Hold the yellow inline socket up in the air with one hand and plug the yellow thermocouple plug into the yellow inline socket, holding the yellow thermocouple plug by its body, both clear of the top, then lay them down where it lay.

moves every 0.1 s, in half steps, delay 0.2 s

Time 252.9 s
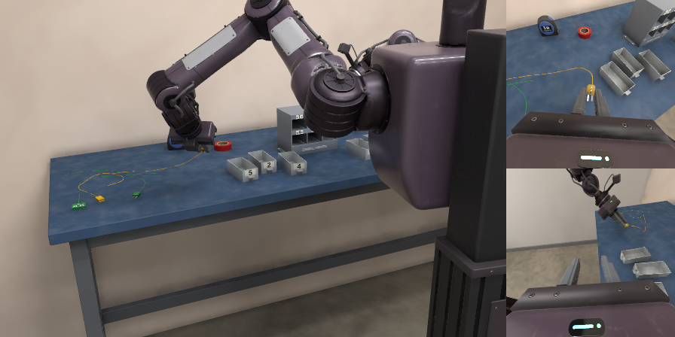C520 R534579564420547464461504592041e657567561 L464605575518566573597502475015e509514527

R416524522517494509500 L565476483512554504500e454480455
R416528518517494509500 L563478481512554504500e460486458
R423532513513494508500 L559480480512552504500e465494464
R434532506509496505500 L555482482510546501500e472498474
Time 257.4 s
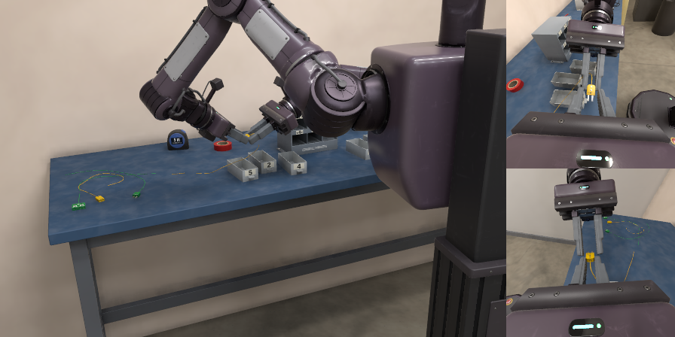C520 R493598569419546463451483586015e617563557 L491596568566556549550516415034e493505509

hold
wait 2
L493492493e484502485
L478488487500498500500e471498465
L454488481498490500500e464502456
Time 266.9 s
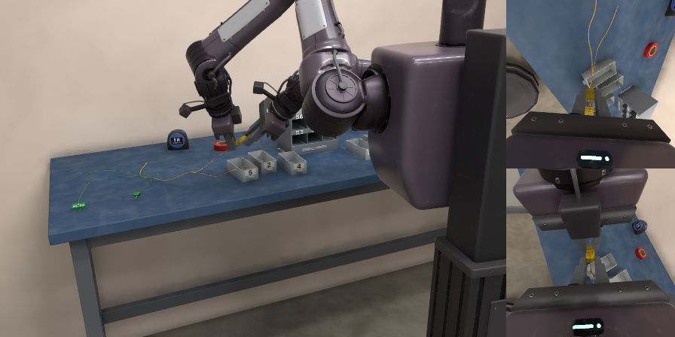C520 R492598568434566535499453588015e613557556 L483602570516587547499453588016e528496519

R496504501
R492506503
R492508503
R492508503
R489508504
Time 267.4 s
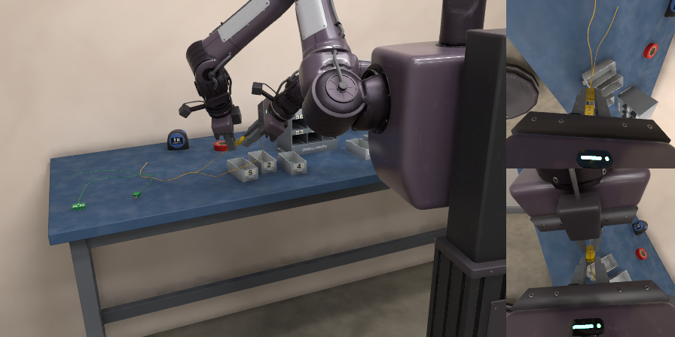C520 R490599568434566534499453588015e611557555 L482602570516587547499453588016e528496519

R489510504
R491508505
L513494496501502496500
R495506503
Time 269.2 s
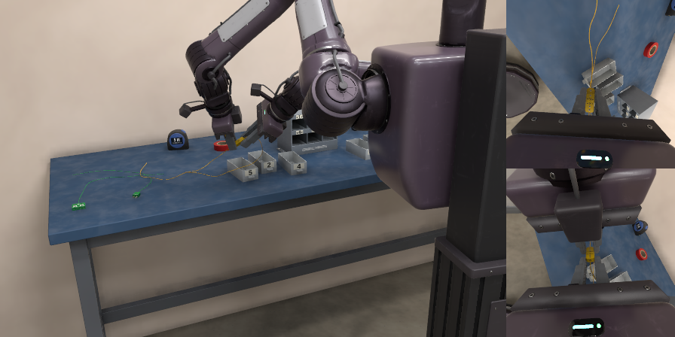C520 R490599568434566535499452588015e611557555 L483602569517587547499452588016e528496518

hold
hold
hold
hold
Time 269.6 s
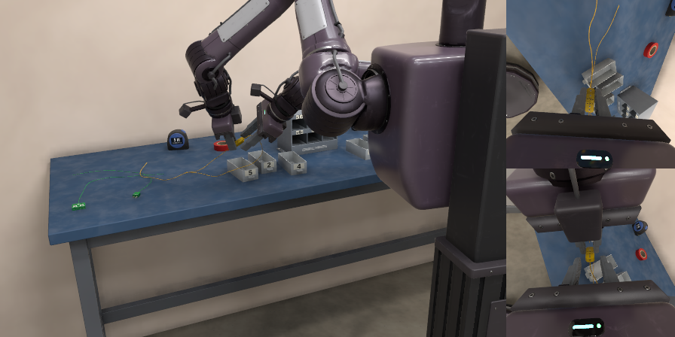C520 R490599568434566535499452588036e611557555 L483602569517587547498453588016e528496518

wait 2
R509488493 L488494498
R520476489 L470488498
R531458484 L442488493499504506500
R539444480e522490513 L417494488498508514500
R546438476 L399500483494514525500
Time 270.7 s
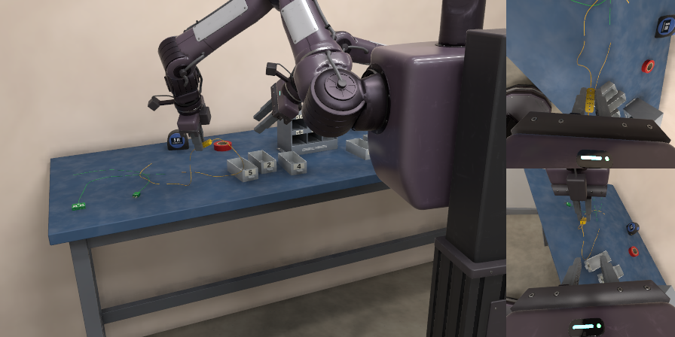C520 R501585563433566535499452588036e618553559 L458601566507591542515458589016e517501521

L388520479492520539500
L390522480492520539500
L392526478492522539500
L396530479492522539500e462556513
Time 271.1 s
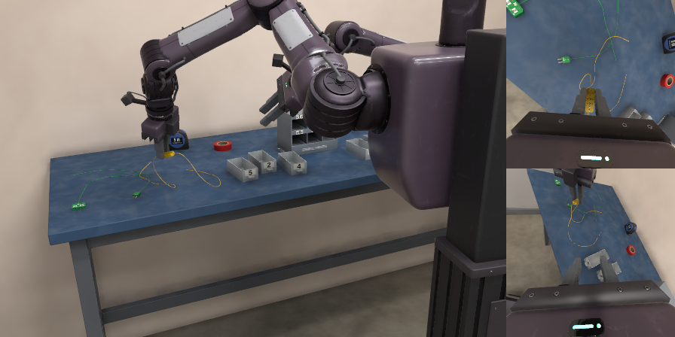C520 R503581561434566535499452588036e619551559 L433605562486593535540473587016e511510526

L398536481492520537500e458560508
L404546482494514529500e447566500
L414554483497510520500
L435554486499504510500
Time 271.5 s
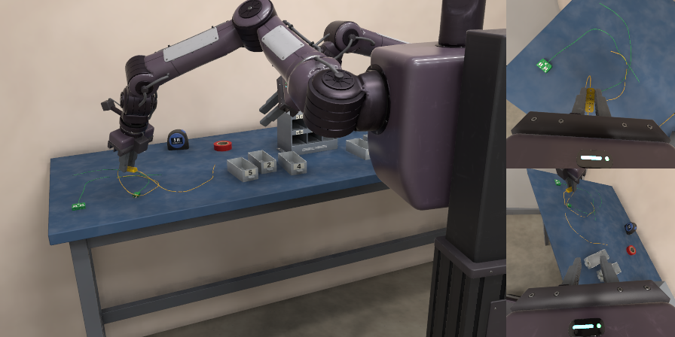C520 R503581561434566535499452588036e619551559 L409612558466588533559493580016e502522528

L459550490
L479538493
L492528497
L500518498
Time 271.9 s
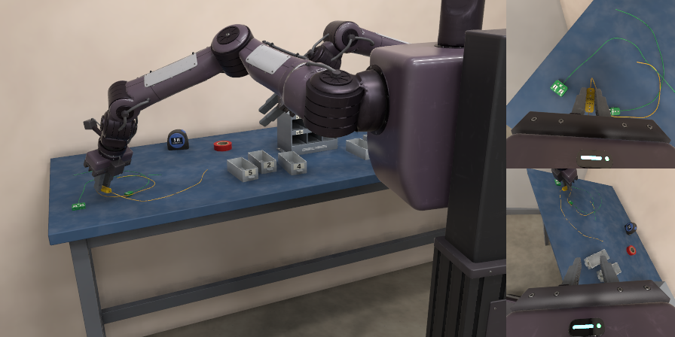C520 R503581561434566535499452588036e619551559 L394625555460586532563500578016e491534526

L502514498
hold
L502500498
hold
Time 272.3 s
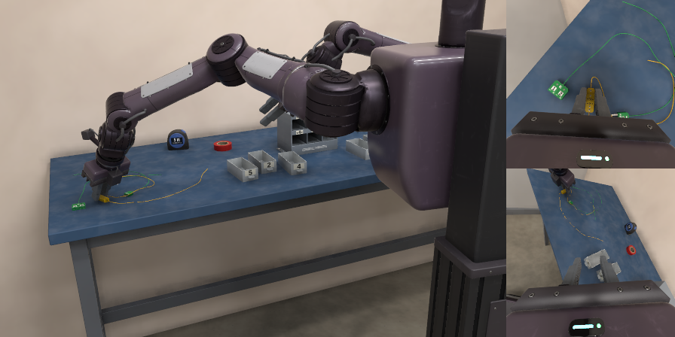C520 R503581561434566535499452588036e619551559 L392630555460586532563500578016e488539525

hold
L504498499500500500516
hold
hold
hold
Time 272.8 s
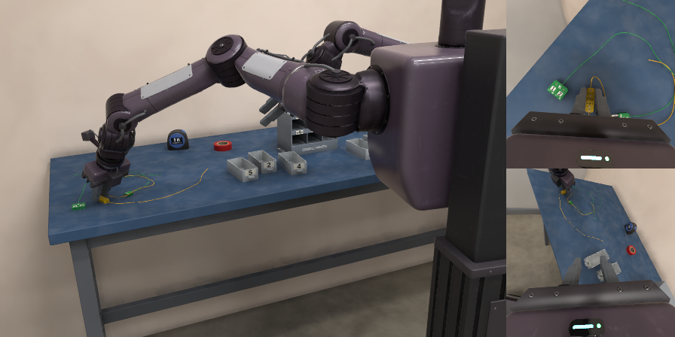C520 R503581561434566535499452588036e619551559 L392631555460586532563500578016e488539525

L502494498
L502486498
L505474497502502502500
L509454495503504505500
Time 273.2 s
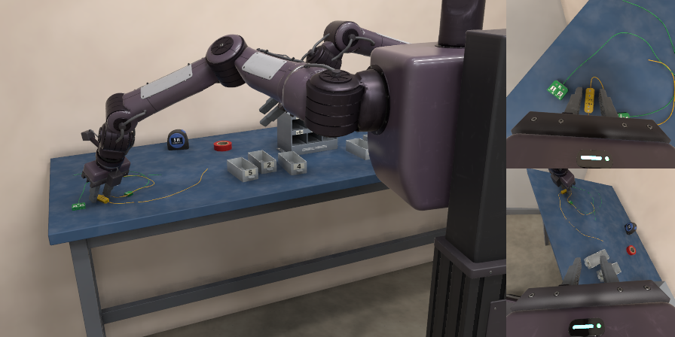C520 R503581561434566535499452588036e619551559 L392630555460586532563500578032e488538525

L511436492505504507500
L514428490507504509500
L514432490507504507500
L511450492505502505500
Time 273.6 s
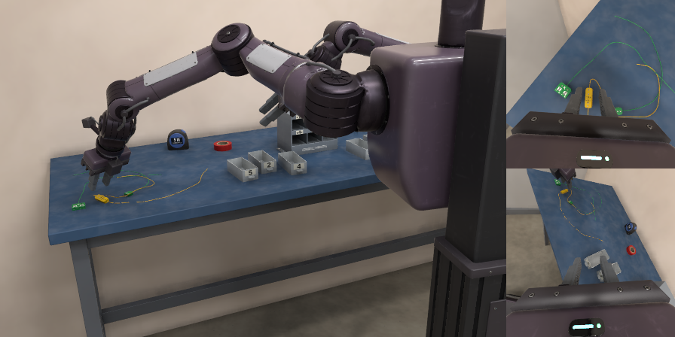C520 R503581561434566535499452588036e619551559 L394618553457582537565500576032e493530526

L509470493
L505486495
L502494498
hold
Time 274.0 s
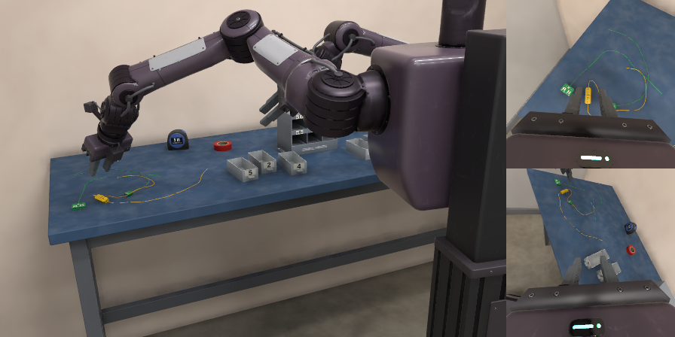C520 R503581561434566535499452588036e619551559 L396610552456581539566500575032e496526527

hold
hold
hold
hold
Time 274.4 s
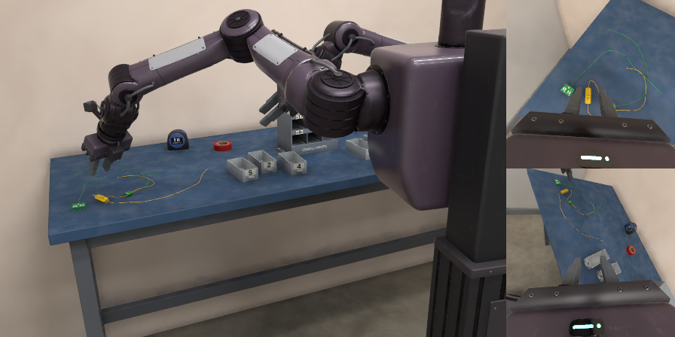C520 R503581561434566535499452588036e619551559 L396610552456581539566500575032e496526527

hold
hold
hold
hold
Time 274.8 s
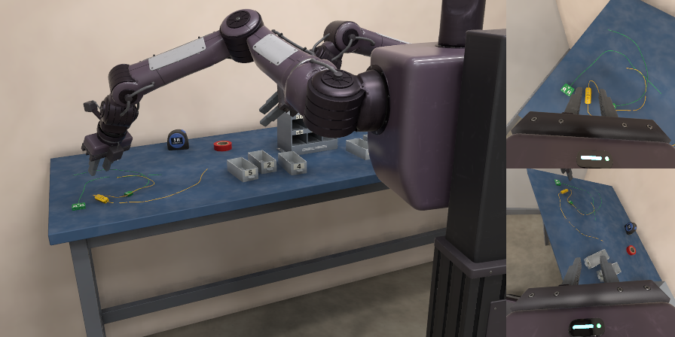C520 R503581561434566535499452588036e619551559 L396610552456581539566500575032e496526527

done
